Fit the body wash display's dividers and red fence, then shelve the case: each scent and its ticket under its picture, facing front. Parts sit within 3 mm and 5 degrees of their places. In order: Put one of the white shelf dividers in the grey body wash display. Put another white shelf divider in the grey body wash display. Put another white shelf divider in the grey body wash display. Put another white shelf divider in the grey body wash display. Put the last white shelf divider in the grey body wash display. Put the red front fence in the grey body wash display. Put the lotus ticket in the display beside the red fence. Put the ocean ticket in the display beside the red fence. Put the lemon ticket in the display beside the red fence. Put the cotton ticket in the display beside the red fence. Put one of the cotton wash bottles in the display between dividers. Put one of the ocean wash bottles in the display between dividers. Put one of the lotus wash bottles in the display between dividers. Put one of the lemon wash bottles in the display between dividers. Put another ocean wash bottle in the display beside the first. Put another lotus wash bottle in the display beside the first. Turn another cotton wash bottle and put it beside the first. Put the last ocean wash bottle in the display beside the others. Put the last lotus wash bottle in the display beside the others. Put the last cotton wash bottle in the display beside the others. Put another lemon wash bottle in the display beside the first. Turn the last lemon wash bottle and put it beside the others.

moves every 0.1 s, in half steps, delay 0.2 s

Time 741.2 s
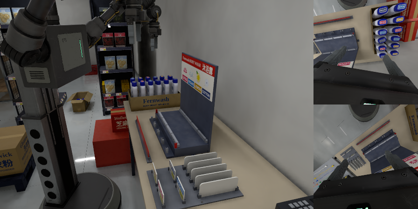C522 R475523482500600500515500599110e428455440 L494544586500600500515500599110e447468627

hold
B500500504
B501500514
B502500528
L500500504 B502500542
R501500508 L499502507 B503500553
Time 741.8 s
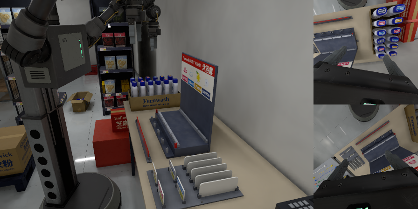C522 R477523486500600500511500599110e432455442 L492544591500600500511500599110e443468630

B503500563
L497500503 B504500571
B504500576
L498498501 B505500577
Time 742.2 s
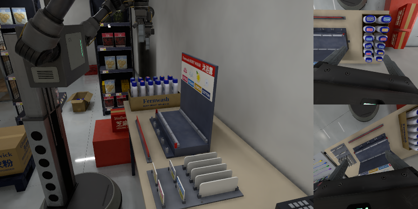C522 R482523509500600500493500600110e446455457 L478545614500600500494500600110e423468643

B504500575
B504500573
B503500565
B503500558
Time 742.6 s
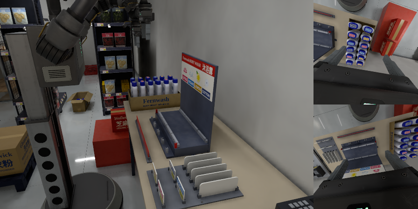C522 R484523536500600500472500596110e460455477 L457544638500600500472500596110e397468655

B503500546
L502498495 B502500534
B501500520
R502500495
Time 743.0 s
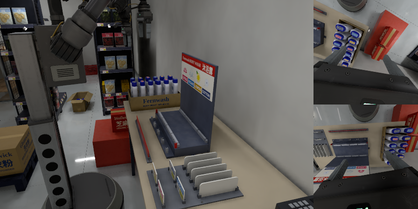C522 R481523554500600500458500591110e466455492 L440544651500600500458500591110e378468658

L502500495
L503500497
R501500497
R500500500
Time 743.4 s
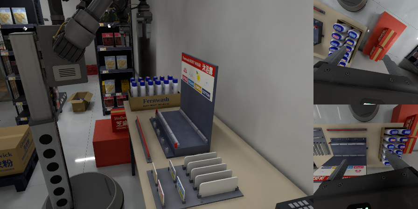C522 R481523554500600500457500590110e466455493 L439544651500600500457500590110e377468658

hold
hold
hold
hold
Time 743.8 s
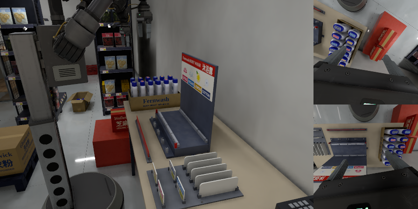C522 R481523555500600500457500590110e466455493 L439544651500600500457500590110e377468658

R501500497
R505504496
R513510490503498501500
R522516485506496504500
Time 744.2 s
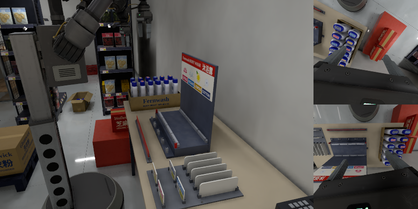C522 R482524554500600500457500590110e467455492 L439544651500600500457500590110e377468658

R531522475507496506500
R537530468509494505500e545532456
R543538461509494505500e554542446
R547546457510494504500e557550438
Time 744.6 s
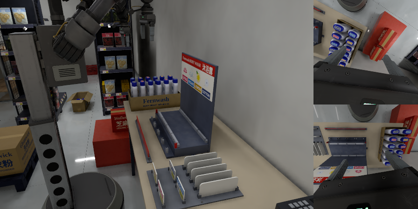C522 R488529549496600505454494589110e473459485 L439544651500600500457500590110e377468658

R551556449513494506500e559558427
R552564442515494505500e556568415
R553570433515496505500e551574408
R551580423514498503500e546584400
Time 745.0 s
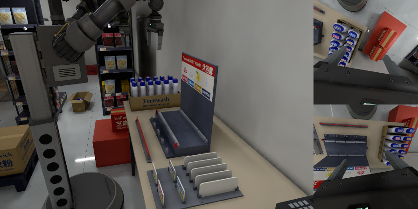C522 R497539540493599513451485586110e485471471 L439544652500600500457500590110e377468658

R546588417515498500500e538590392
R540592413515500500500e525596386
R535596404514502498500e512600379
R527598396512504497500e496600379
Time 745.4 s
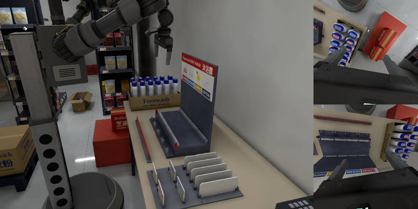C522 R507558521491597524450475583110e492489449 L439544651500600500457500590110e377468658

R519600387510506494500e480596376
R509598382508508493500e464594374
R498594378505510491500e449586378
R489590375503510490500e435576386
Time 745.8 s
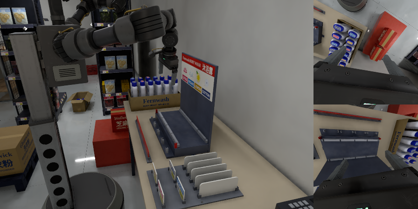C522 R510576501496595531452471583110e489509424 L439544651500600500457500590110e377468658

R480582375500512489500e423564393
R473574373496512489500e415552396
R465562376493512488500e410538409
R460556378491512489500e404528418
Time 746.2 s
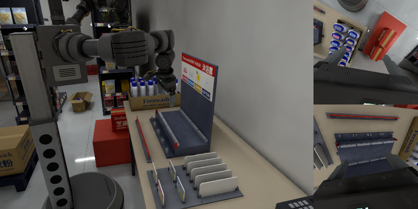C522 R507593476505595531457474586110e474522402 L439544651500600500457500590110e377468658

R458544385489512489500
R456536391487510490500
R453526398485508491500
R454520408485508491500e417494460 Le498500501
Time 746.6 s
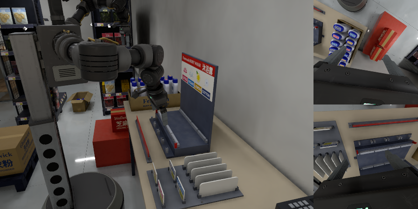C522 R497604450516596522463485592110e454527387 L439544651500600500457500590110e377468658

R457512420486508493500e427488469
R462508431487506494500e436486476
R469504445490504496500e450488483
R477502458490502496500e460490486
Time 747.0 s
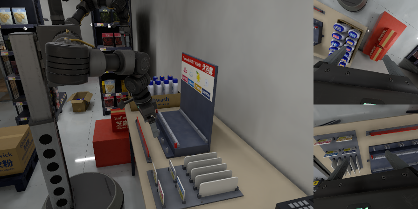C522 R489606436521597513466494594110e438525380 L439544651500600500457500590110e377468658

R484500470492502497500e474488493
R489500483e483494494
R495500493
hold
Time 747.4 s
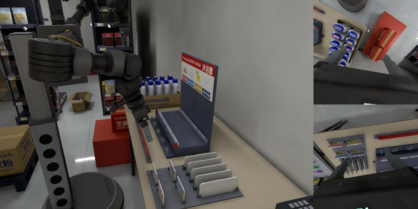C522 R485606429523597508468500595110e432523378 L439544651500600500457500590110e377469658

R500500500
hold
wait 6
R513506501500502500460
R532516504500502500460
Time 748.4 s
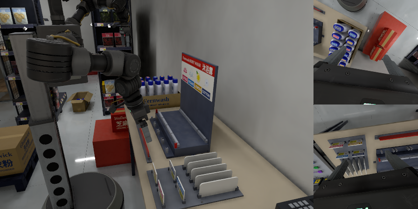C522 R485606429523597508468500595110e432523378 L439544651500600500457500590110e377468658

R558528509499504498460
R580538511501504497460
R596544513501504497460
R600546514501504497460
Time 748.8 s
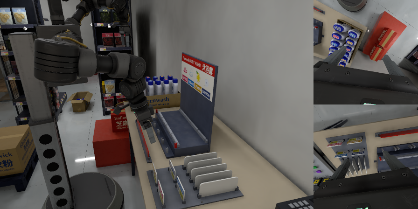C522 R494610430524597508470500595085e441525381 L439544651500600500457500590110e377468658

R601548515501506497461
R600546514500506496500
R600546514500506496500
R602546513
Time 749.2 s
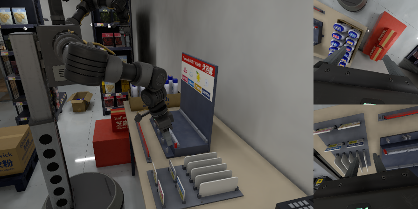C522 R514620432526596508473499596027e457529389 L439544651500600500457500590110e377468658

R600546514501504497500
R594542514500506496500e564524558
R571532510
R548520507
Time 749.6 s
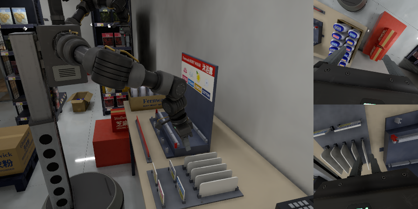C522 R534629435527596508476499597024e471535400 L439544651500600500457500590110e377468658

R522510502
R507502501
hold
hold
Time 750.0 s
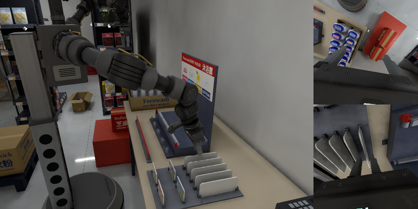C522 R542633436529596507477500597024e475537405 L439544651500600500457500590110e377468658

hold
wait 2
R504512500
R509526501
R512542504
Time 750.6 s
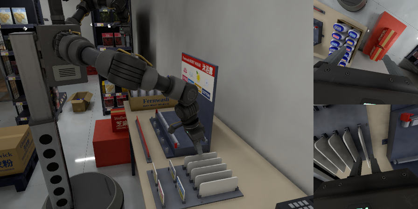C522 R542633436529595507477500597024e476537405 L439544651500600500457500590110e377468658

R515552505
R514548503
R510536503
R504518500
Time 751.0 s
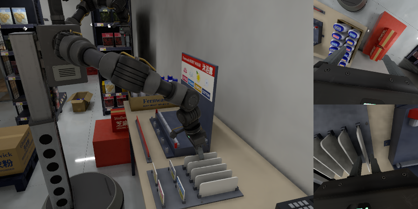C522 R545642437529596507477500597024e479542410 L439544651500600500457500590110e377468658

hold
R499500498
R498500501500500500476
hold
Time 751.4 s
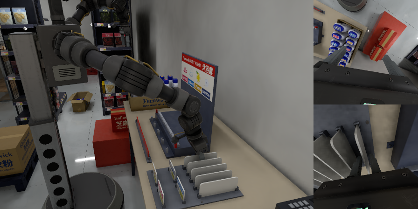C522 R546645437529596507477500597024e480544411 L439544651500600500457500590110e377468658

R500500500
hold
hold
hold
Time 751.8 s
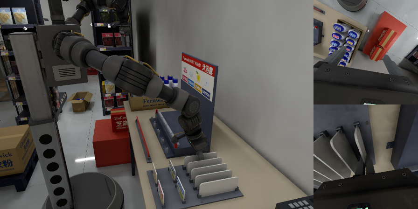C522 R546646437529596507477500597003e480544411 L439544651500600500457500590110e377468658

R500482500
R499462503
R496430510
R490412528
R480416558e501460493
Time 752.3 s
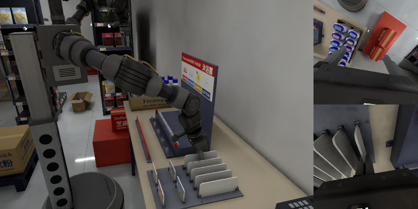C522 R546641437529596507477500597003e478541408 L439544651500600500457500590110e377468658

R470438587
R467464606
R468480614
R472492617
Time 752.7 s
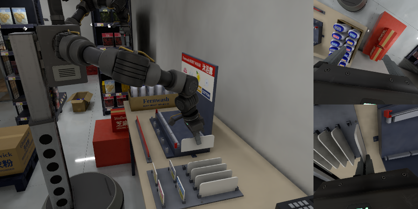C522 R542626450529595507477500597003e480535409 L439544651500600500457500590110e377468658

R471498615
R472500617e545510575
R472500617e545506579
R472500619e543508586
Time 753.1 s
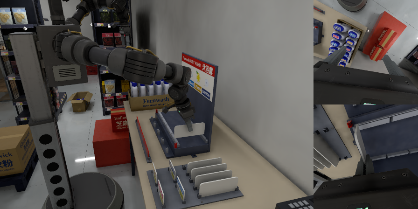C522 R536624473529596507477500597003e488537421 L439544651500600500457500590110e377468658

R473500614e539508592
R474500616
R474500616
R472502617
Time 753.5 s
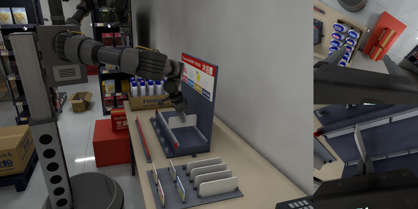C522 R531624496529596507477500597003e496539439 L439544651500600500457500590110e377468658

R472500617
R471500615
R473500614e508500615
R474500616
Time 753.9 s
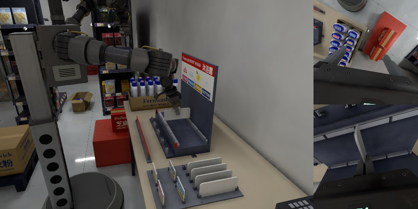C522 R525625520529596507477500597003e501541461 L439544651500600500457500590110e377468658

R474498616
R476502613
R481508607
R491512584
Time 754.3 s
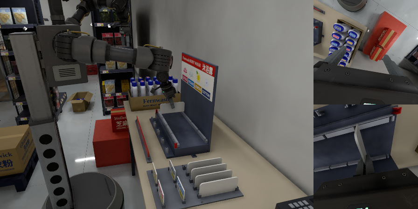C522 R520625544528596507477500597003e500542484 L439544651500600500457500590110e377468658

R499512552
R503508525
R500502506
hold
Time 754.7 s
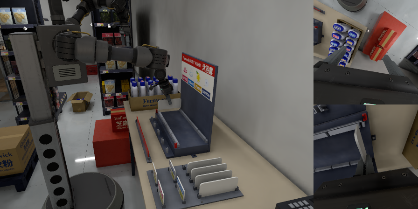C522 R519627559529596507477500597003e497544497 L439545652500600500457500590110e377468658

hold
hold
hold
hold
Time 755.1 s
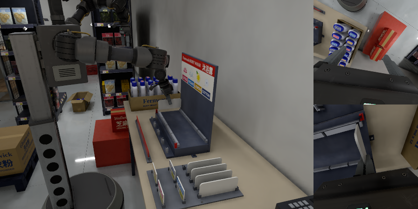C522 R519627559529596507477500597003e497544497 L439544651500600500457500590110e377468658

hold
R504508500
R507518501
R504526500
R503526501
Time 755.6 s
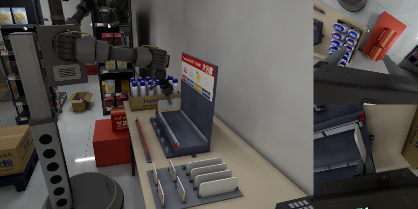C522 R519628559529596507477500597003e496545497 L439544651500600500457500590110e377468658

R504526500
R503526501e496510506
Re498502505
R503508501
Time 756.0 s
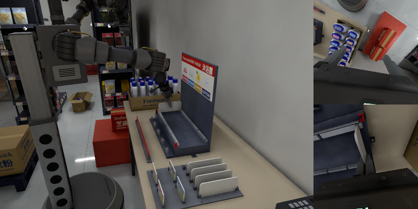C522 R519634559529596507477500597003e495548498 L439544651500600500457500590110e377468658

hold
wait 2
R504504500500500500513
hold
hold
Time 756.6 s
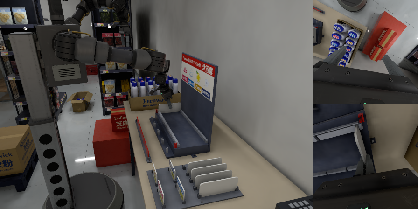C522 R519635559529596507477500597003e495548498 L438544651500600500457500590110e377468658

hold
hold
R497498499
R497490499
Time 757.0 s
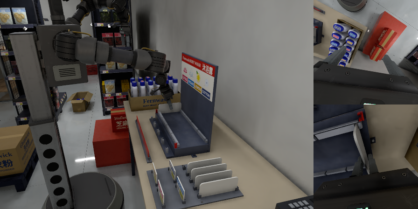C522 R520635560529596507477500597016e495548498 L439545651500600500457500590110e377468658

R500474500
R501448497
R503422490
R507426463500500500508
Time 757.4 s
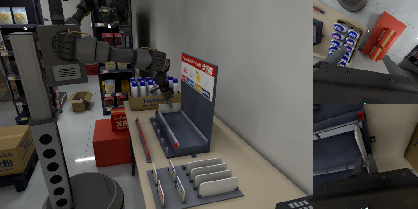C522 R520630559529596507477500597016e496545497 L439544651500600500457500590110e377468658

R515458425e525460428
R519492393e525468402
R524508383e519484391
R524514383e510500386
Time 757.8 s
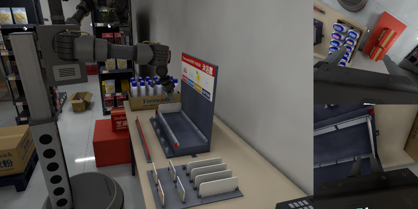C522 R522620547529595507477500597024e501537484 L438544652500600500457500590110e377468658

R523514385e503502389
R522512383e496500389
R522512388e490500390
R523512385e482510391
